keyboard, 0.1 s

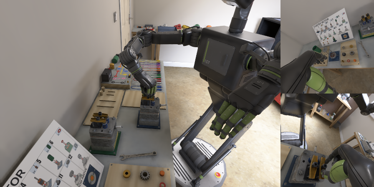R 50 474 683, 0 100 -1, 91 -1 -41, 9, tips 15 30 124, 15 64 126, 6 44 74, -10 40 66, -21 39 60. L 259 313 328, 0 100 0, 90 0 43, 96, tips 15 12 123, 21 -106 124, 4 -106 125, -13 -107 122, -28 -104 102. Base. Camera 652, 1 56 83, 100 -2 0

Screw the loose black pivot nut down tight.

R> s1 q1
